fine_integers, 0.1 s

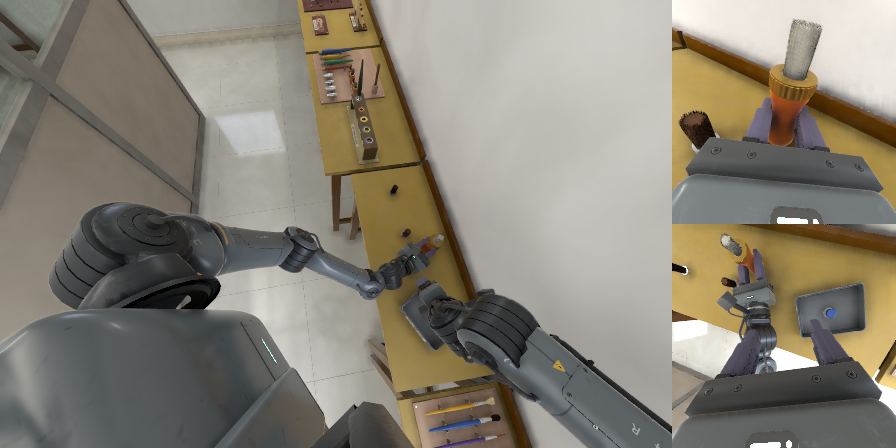R 414 -81 208, 35 13 -93, -7 -99 -16, 70. L 602 4 40, 98 -6 -21, -6 -100 0, 33. Base. Camera 195 43 822, 23 28 -93, 78 -63 0
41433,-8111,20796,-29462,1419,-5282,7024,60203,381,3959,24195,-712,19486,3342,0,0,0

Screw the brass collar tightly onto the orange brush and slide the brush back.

41453,-8095,20801,-29456,1420,-5281,7024,60217,405,3793,24188,-719,19478,6442,-3,-12,-3
